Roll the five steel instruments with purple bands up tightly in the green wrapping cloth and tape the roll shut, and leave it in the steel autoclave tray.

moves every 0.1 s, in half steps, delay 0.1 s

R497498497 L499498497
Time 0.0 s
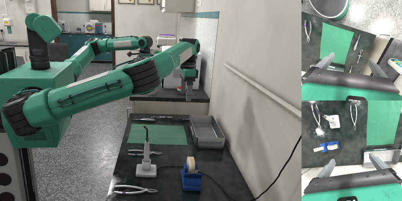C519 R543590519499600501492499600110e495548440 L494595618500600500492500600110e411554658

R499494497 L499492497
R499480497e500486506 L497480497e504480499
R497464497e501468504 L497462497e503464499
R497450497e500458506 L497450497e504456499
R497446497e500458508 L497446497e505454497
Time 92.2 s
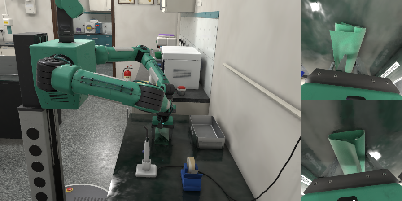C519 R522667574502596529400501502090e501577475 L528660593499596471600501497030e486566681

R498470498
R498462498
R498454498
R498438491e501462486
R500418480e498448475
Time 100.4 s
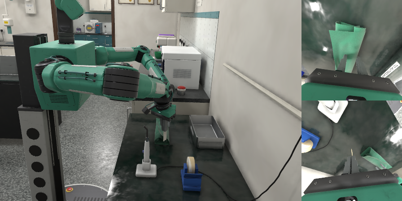C519 R521634526515597520423499564002e482551432 L528660593499596471600501497030e486567681

R450512619489444470500e562496605
R449512621493448470500e555500608
R449514621497452471500e548512613
R448520618498458475500e542522616
R454536605499468482500e533538606
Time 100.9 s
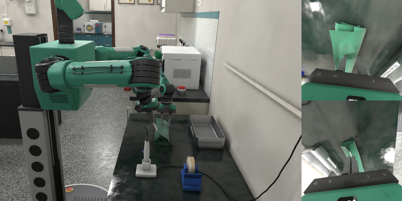C519 R508637559532592522406528519002e498551462 L528660593499596471600501497030e486567681

R464552587501480486500e524554590
R476558551501490492500e513554561
R490552521e507544528
R496532501e501526506
hold
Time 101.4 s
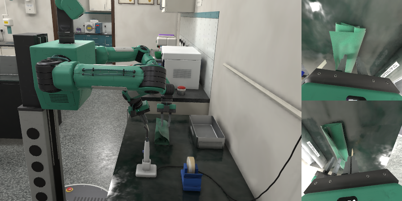C519 R499650579538588528408539502002e503562483 L528659593499596471600501497030e486567681

hold
hold
hold
hold
R501498496
hold
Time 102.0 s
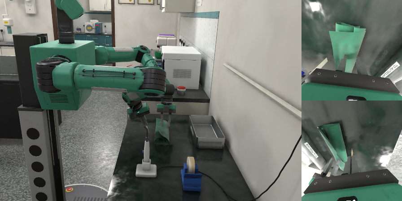C519 R499652579538588528408538503002e503563483 L528660593499596471600501497030e486567681

hold
hold
R507488497501500527500
R515478497501500551500
R521472498503500560500
R522472500503500562500
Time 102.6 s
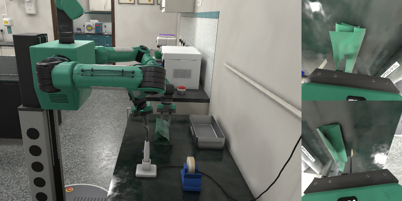C519 R501650578521594528402521503002e503560479 L528660593499596471600501497030e486567681

R528476503503500562500
R530482503505500562500
R533488500505500562500
R533490498503500562500
R533498500503500562500
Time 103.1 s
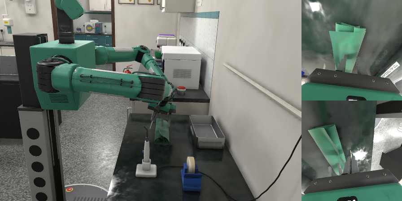C519 R510645578467590530406465503002e502570476 L528660593499596471600501497030e486567681

R532508502503500560500
R533512500502500557500
R531510500501500549500e491554590
R516506499500500531500e494528566
Re497510530
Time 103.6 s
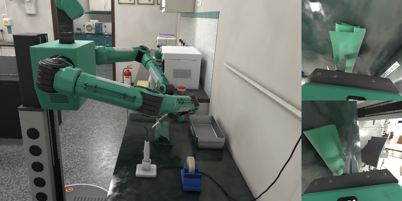C519 R519647578425559531438421501002e501588493 L528660593499596471600501497030e486567681

hold
R498498498
hold
hold
hold
